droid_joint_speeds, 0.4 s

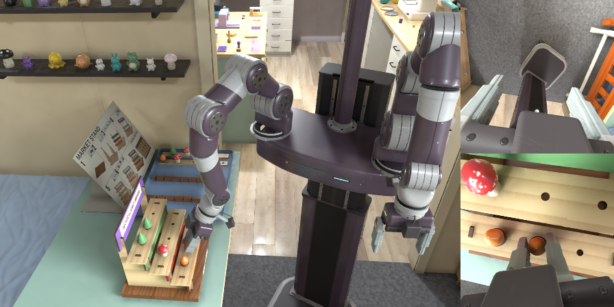R joints 15 43 58 92 22 -40 10, 365 -325 92, 34 -34 -88, -71 -71 0, 25. L joints 17 1 29 135 -1 16 9, 269 252 312, 0 0 -100, 43 -90 0, 94. Torso joints 952. Base. Camera 999 246 1054, -69 -43 -59, -51 86 -4

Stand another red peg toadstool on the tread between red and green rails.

[-0.01, -0.05, 0.00, 0.04, 0.01, -0.01, 0.00, 0.59, 0.00, 0.00, 0.00, 0.00, 0.00, 0.00, 0.00, 0.00, 0.000, 0.000, 0.000, 0.000]
